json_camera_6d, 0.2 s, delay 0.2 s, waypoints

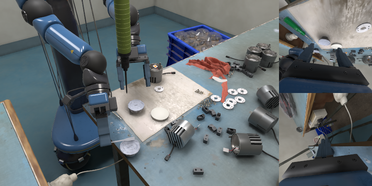R -91 129 571, 19 96 -21, -12 23 97, 0. L -14 -28 698, 12 99 2, 98 -12 14, 74. Camera 490, -1 -78 -63
{"right": {"position": [-0.091, 0.129, 0.571], "rotation": [-0.976, 0.155, -0.155, -0.117, 0.233, 0.965], "gripper": 0.000}, "left": {"position": [-0.014, -0.028, 0.698], "rotation": [-0.139, -0.006, 0.990, 0.983, -0.122, 0.137], "gripper": 0.074}}

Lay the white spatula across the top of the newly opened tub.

{"right": {"position": [-0.103, 0.079, 0.603], "rotation": [-0.975, 0.164, -0.149, -0.108, 0.236, 0.966], "gripper": 0.000}, "left": {"position": [0.020, -0.084, 0.735], "rotation": [-0.216, -0.156, 0.964, 0.970, -0.150, 0.193], "gripper": 0.082}}
